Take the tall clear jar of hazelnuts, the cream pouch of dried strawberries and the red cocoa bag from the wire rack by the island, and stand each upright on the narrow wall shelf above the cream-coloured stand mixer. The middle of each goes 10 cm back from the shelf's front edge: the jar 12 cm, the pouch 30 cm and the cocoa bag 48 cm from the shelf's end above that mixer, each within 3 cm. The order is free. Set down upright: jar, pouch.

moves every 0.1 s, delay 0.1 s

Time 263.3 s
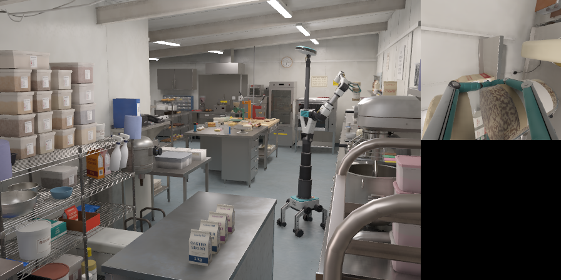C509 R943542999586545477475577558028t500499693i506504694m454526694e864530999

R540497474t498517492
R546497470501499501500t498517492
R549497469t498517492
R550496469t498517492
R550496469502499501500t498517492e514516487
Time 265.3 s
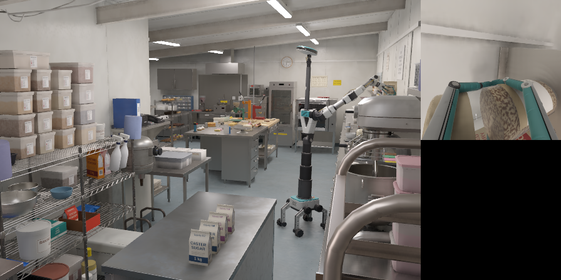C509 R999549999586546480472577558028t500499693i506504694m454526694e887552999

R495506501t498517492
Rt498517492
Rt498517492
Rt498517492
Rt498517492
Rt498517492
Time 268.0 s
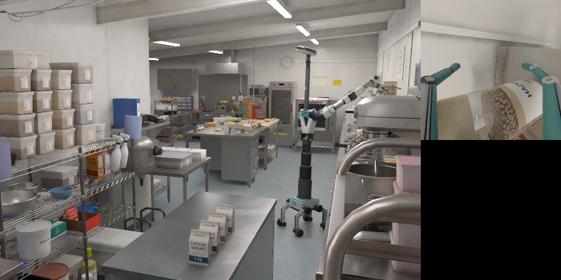C509 R999551999586546479473577557174t500411699i578545700m413550699e888553999

Rm506497502
hold
hold
R491496500
R484492502
R476487504
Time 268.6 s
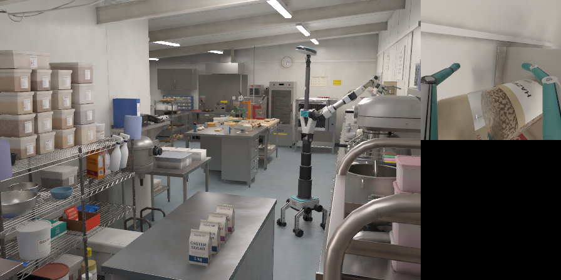C509 R999551999586546479473577557170t500411699i578545700m418548700e887553999

R469483506
R466482508m500500499
R465482509m498501499
R461481510
R456480511
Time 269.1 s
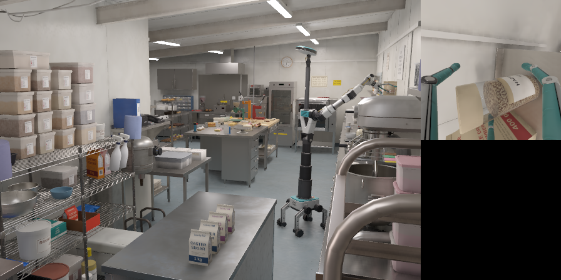C509 R999543999586546479473577557171t500411699i578545700m417548700e881548999

R451478512
R448477513
R448478513
R450479512
R455480511
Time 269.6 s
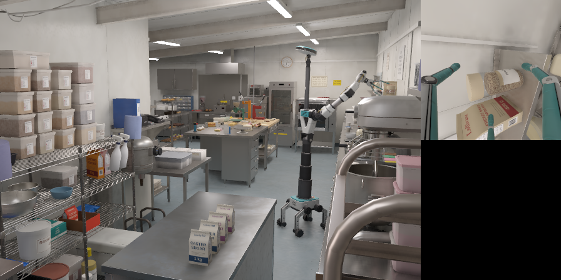C509 R987535999587546480473577557171t500411699i578545700m417548700e874542999

R461483509
R470487507
R478491506
R487494504
Re497498498
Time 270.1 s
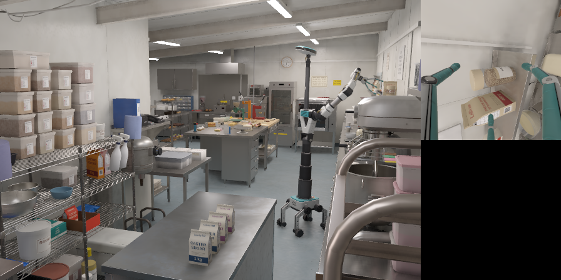C509 R975530999586546479473577557171t500411699i578545700m417548700e870539999

Rm501499500
Rm502499500
Rm503498500
Rm503498500
Rm504498500
R498498502
R497498504
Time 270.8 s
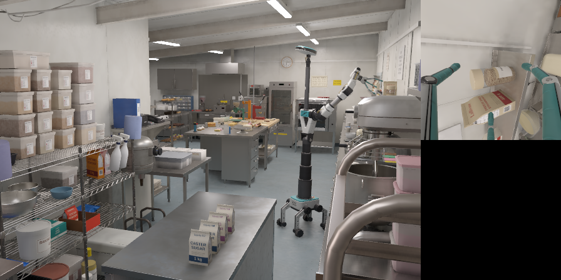C509 R975530999586546479472577557166t500411699i578545700m423545700e869538999

hold
hold
hold
hold
R493500504500497500500
R488502509500493500500m499500500
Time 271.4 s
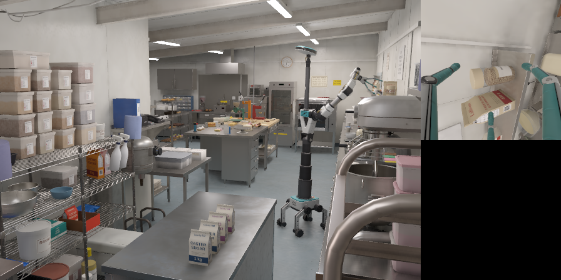C509 R974530999586546480472577557166t500411699i578545700m423545700e869538999

R480505514500488500500
R475508518499485501500t500499501i501500500
R471510521499482501500t500499500
R469511524499480501500t500499500m499501500
R467511525499479502500
